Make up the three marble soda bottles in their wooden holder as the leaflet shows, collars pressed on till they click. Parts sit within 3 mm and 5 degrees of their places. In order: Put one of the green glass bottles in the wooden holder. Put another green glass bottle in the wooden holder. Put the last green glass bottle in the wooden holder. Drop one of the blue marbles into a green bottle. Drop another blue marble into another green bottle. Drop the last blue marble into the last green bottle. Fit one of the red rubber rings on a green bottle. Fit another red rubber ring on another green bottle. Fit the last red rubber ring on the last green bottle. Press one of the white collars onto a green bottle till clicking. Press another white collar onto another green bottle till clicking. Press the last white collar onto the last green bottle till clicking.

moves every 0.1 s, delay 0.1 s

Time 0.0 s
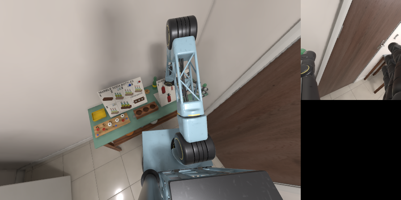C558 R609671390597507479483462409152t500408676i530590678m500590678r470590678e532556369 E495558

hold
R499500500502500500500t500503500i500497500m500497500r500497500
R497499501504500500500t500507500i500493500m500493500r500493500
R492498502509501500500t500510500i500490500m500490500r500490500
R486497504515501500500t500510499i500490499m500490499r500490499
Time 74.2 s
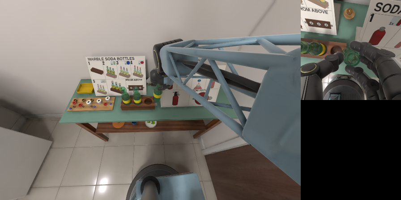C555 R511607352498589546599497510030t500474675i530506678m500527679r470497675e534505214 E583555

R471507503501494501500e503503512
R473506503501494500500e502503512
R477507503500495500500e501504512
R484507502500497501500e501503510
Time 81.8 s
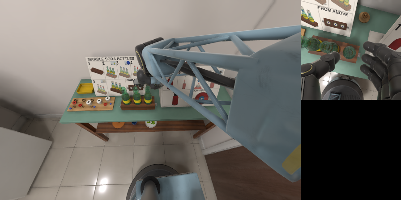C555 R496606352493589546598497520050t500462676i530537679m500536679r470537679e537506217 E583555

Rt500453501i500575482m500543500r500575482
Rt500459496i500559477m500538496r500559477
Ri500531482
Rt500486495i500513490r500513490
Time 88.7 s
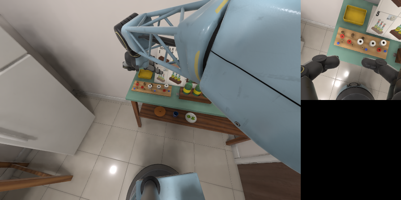C555 R484598374499588548600499502042t500465657i530621660m500531660r470624657e537515240 E583555

R497512505501489500500t500505500m500495500
R495517506501486500500
R493520506501484500500t500503500
R493522507501482500500t500503500
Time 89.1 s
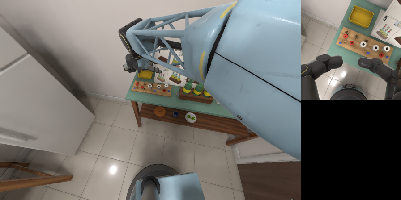C555 R482602376492587548598499518029t500472658i530621660m500524660r470624657e540516243 E583555

R494522507501481500500t500503500
R493522508500481500500t500500499i500503497m500496499
R492522508500482500500t500501500m500499500
R493522508501482500500t500501499m500498499
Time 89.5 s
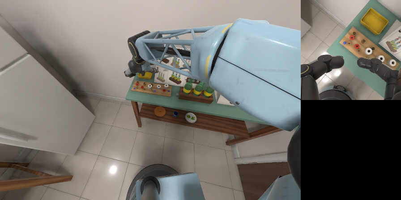C555 R479612379480587545590497544025t500474658i530621660m500522660r470624657e547521251 E583555

R493522507501482500500t500501500i500503497m500501501
R493522508501482501500
R493522508501482501500e515521523
R493522508501482500500i500503497e509520522
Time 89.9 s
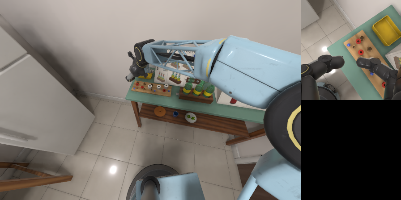C555 R475623383468587538572496569024t500475658i530619662m500522660r470624657e556532263 E583555

R491522507500482500500e507522523
R492522508500482500500i500503497
R493522508501482500500i500503497
R493522508501482500500i500503497
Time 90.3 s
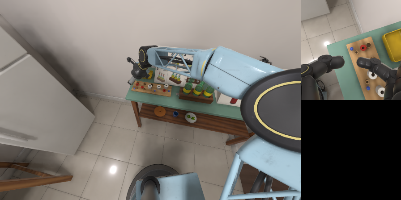C555 R472632386461587530553495585024t500475658i530618663m500522660r470624657e559540271 E583555

R493522508501482500500
R492522508501482500500i500505496
R492522508500482500500i500506495
R491522509500482500500
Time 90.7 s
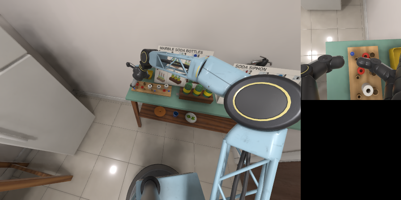C555 R468643390454587518524493597024t500475658i530617664m500522660r470624657e563558286 E583555

R492521508501483500500i500505496
R493519506501485500500i500505496
R495515505501488500500i500505496
R496512505500491500500i500504496
